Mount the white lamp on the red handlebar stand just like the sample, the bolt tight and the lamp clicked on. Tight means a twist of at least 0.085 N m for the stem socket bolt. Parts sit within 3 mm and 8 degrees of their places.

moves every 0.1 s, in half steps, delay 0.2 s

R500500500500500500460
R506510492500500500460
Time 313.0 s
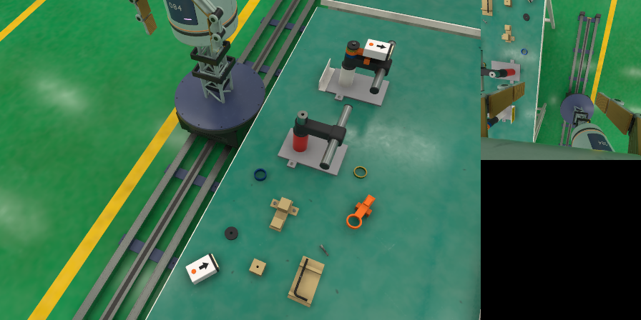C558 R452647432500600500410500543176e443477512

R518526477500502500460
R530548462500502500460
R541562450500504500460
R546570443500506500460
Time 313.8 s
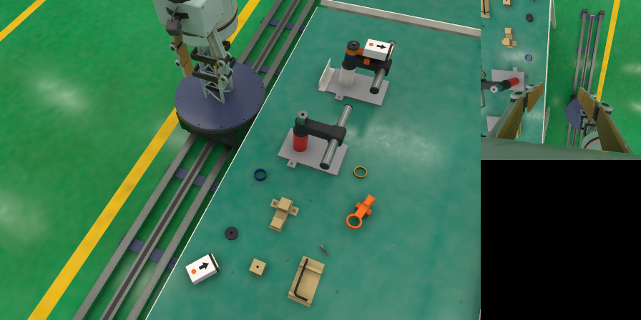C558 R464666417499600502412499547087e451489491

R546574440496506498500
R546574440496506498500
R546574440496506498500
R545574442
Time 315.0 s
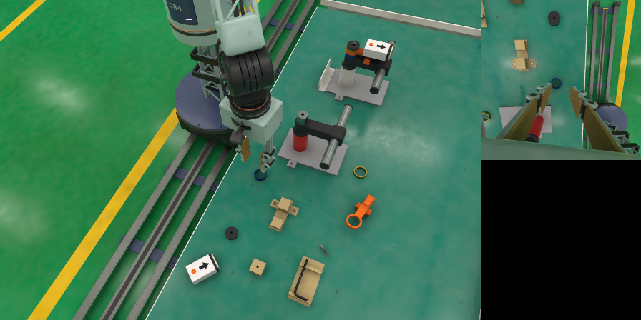C558 R492712381499600502418498557052e473533450

hold
R500500497497500497500
hold
R500500500
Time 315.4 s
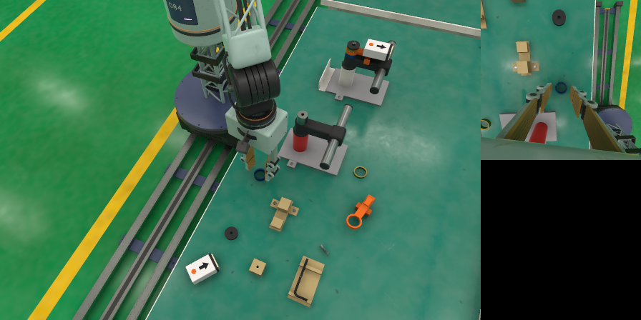C558 R494716379499600501418499558052e475538447

hold
R498508501
R497522503
R498532501
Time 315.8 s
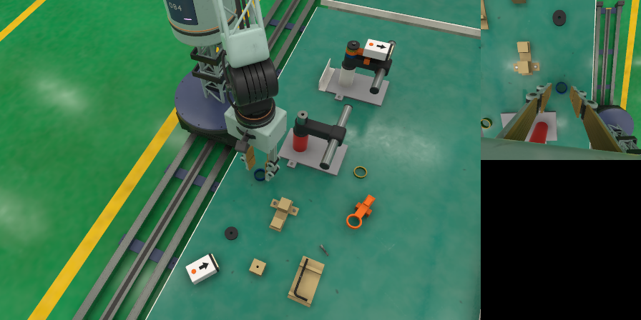C558 R494716379500600500418500558052e475537447

R500530500
R500518500
hold
hold
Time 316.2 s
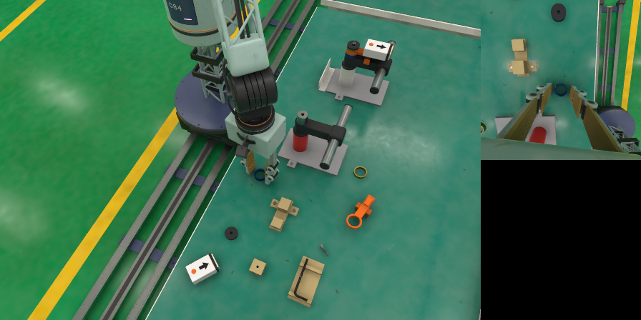C558 R494722379500600500418500558052e475541445

R500500500498500501479
hold
R501500502500500500500
hold
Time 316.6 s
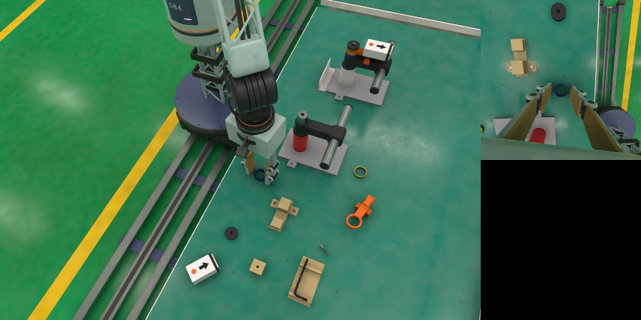C558 R494723379500600500418500558051e475541444

hold
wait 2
R501486502
R504462502
R513432510
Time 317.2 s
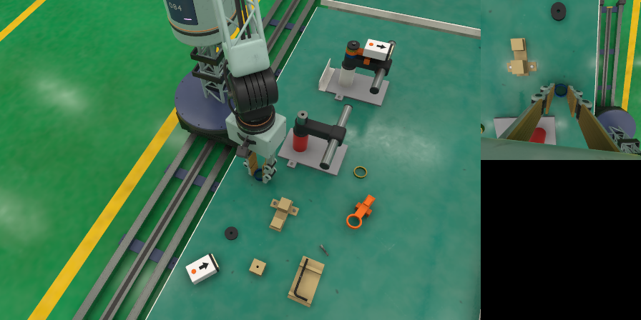C558 R494722379500600500418500558035e475541444

R524412519
R536404527
R544406531
R549412537
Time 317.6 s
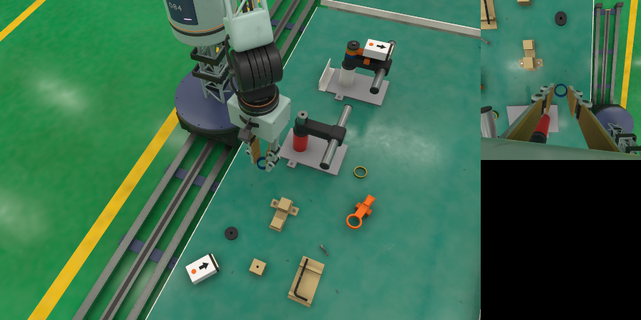C558 R498707382500600499418501558035e475532451

R553416539
R562422542
R565428547
R567444549
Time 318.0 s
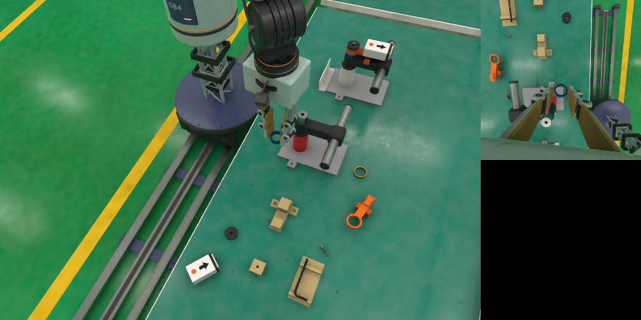C558 R508689390500600498418501558035e479518464

R564462548
R549490534
R529514520
R512522508503502497500
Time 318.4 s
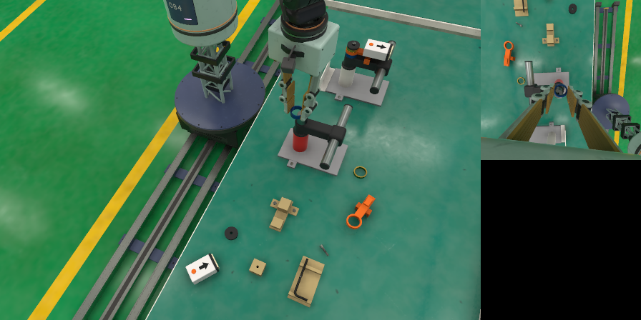C558 R522678400499600499418500558035e485510475

R504514502
hold
hold
hold
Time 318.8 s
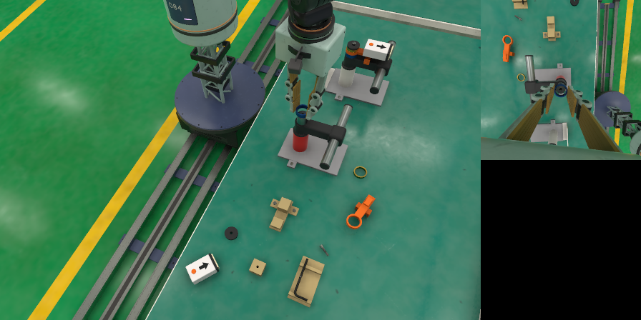C558 R524681402500600500419500558035e488511475

R500502500
R501508502
R501512502
R500512500
R498512501
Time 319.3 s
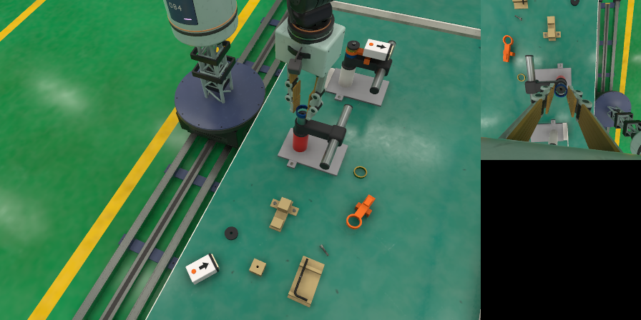C558 R524682402500600500419500558035e488511474

R498512501
R500512500
R500512500
R500512500
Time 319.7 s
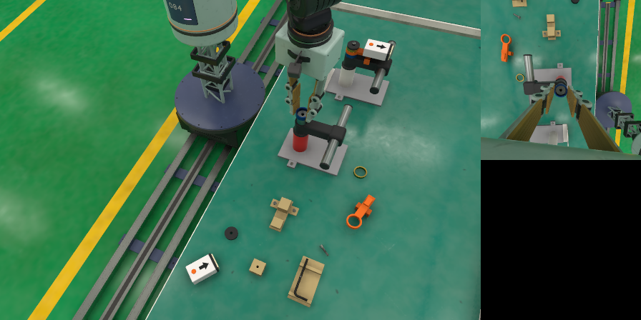C558 R524684402500600500419500558035e489513473

R500512500
R500512500
R500512500
R500510500
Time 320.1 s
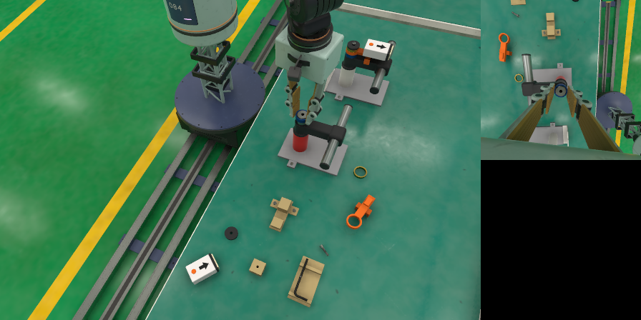C558 R524687402500600500419500558035e489514472

R500510500
R500510500
hold
R500502500
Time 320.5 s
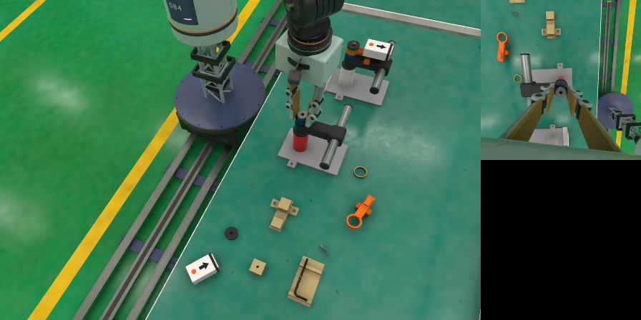C558 R524689402500600500419500558035e490515471

hold
hold
R500500500500500500517
hold
hold
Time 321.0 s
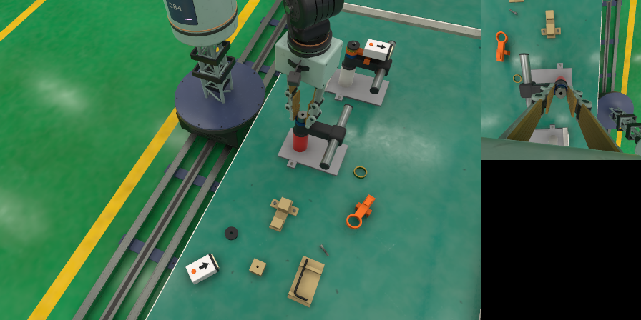C558 R524690402500600500419500558035e490516471

hold
R500496500
R502474496
R508452488
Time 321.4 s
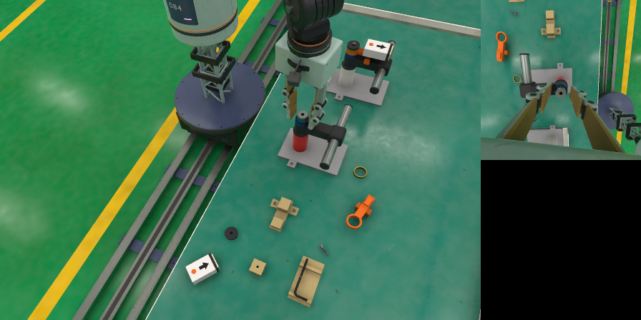C558 R524690402500600500419500558052e490516471

R523436465
R538442439500502500500
R548468421500504500500
R553494414500504500500
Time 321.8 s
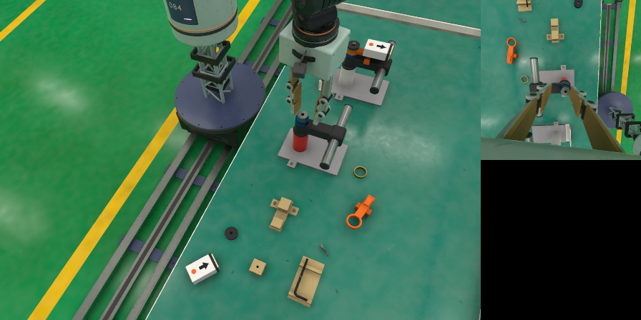C558 R527679397500600500419500558052e489513473

R556516408500504500500
R556530408497504500500
R553542411496504498500
R552548415496504498500
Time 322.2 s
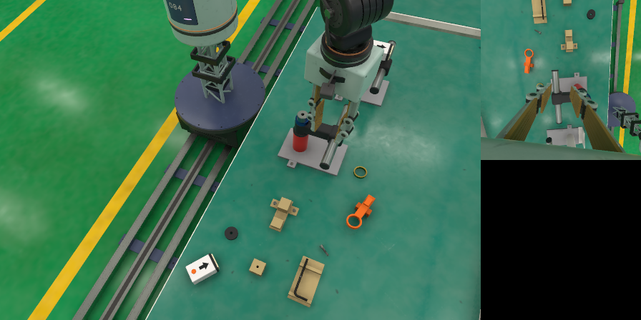C558 R539678379499600502421498561052e494524465

R550556416496504498500
R550564419495504497500
R546570425495504497500
R542574431
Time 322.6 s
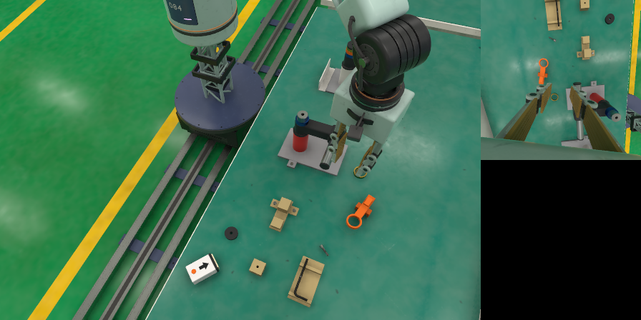C558 R550688362499600502423497563052e502545453

R535578445495502497500
R523572459495502497500
R515558474
R507542486
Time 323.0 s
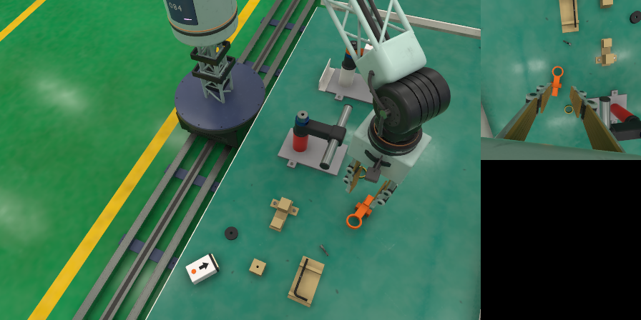C558 R557703349499600502424498565052e507569443

R502524496
hold
hold
hold
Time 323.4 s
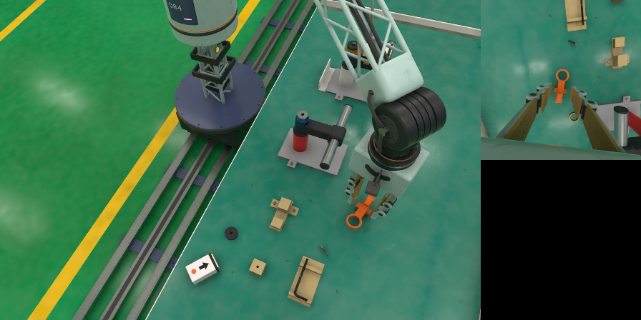C558 R559710346500600501424499565052e509577441

R500514500500500500484
R500530500
R500540500
R500536500
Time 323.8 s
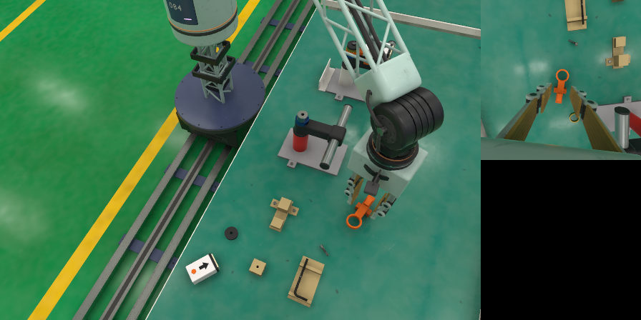C558 R559712347500600500424500565047e509577441

R500522500
hold
hold
hold
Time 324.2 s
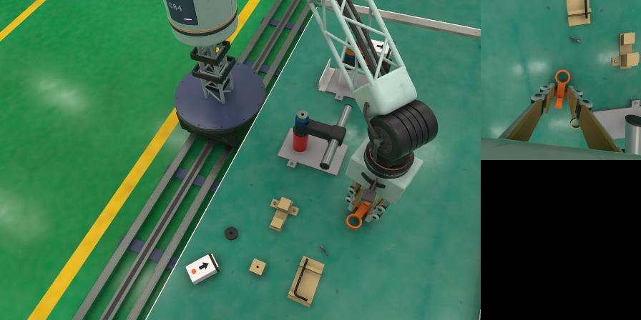C558 R559718346500600501424500565036e509582440

hold
R500500500498500501479
hold
hold
